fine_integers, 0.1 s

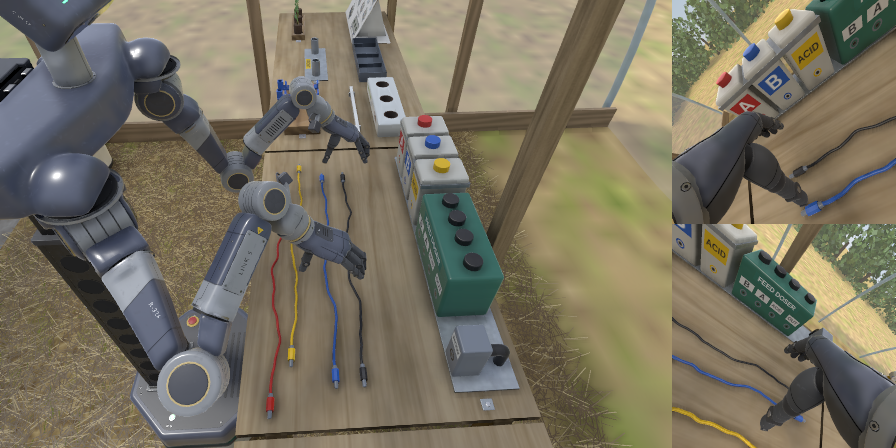R 466 -162 164, 0 0 -100, 100 0 0, 96, tips 15 -12 123, 21 106 124, 4 106 125, -13 107 122, -28 104 102. L 527 277 106, 0 0 -100, -100 0 0, 96, tips 15 12 123, 21 -106 124, 4 -106 125, -13 -107 122, -28 -104 102. Base. Camera 448 -692 845, 4 69 -72, 100 -5 0
46599,-16158,16393,-22201,-22200,14,9600,1492,-1202,12306,2112,10564,12424,394,10632,12533,-1256,10667,12163,-2816,10435,10223,52700,27734,10647,22206,-22207,-28,9600,1502,1198,12309,2112,-10566,12424,400,-10620,12530,-1257,-10690,12154,-2817,-10436,10223,0,0,0

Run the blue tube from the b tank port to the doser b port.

46617,-16132,14433,-22212,-22203,9,9600,1492,-1200,12307,2113,10562,12425,393,10631,12533,-1256,10666,12164,-2816,10434,10224,52712,27762,8689,22211,-22210,-16,9600,1502,1198,12309,2112,-10566,12424,400,-10620,12530,-1257,-10690,12154,-2817,-10436,10223,1,-1,1
